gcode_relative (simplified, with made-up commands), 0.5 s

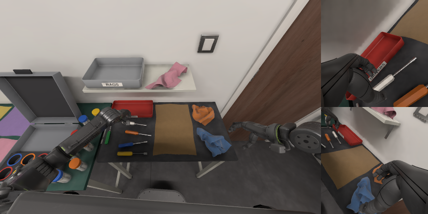R 356 -303 243, -10 21 -97, 92 39 -1, 64, tips 13 1 104, 18 78 105, 3 78 105, -10 78 102, -24 79 90. L 511 229 86, -1 0 -100, -99 11 1, 45, tips 13 -11 105, 17 -68 106, 4 -68 105, -10 -69 102, -23 -71 92. Base. Camera 129 3 708, 63 4 -78, 6 -100 0

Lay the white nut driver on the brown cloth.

T1 G91 G1 X0.0 Y0.0 Z0.0 A0.0 B0.0 C0.0 S64.2
T2 G91 G1 X16.8 Y0.8 Z-24.9 A0.0 B0.0 C0.0 S44.7
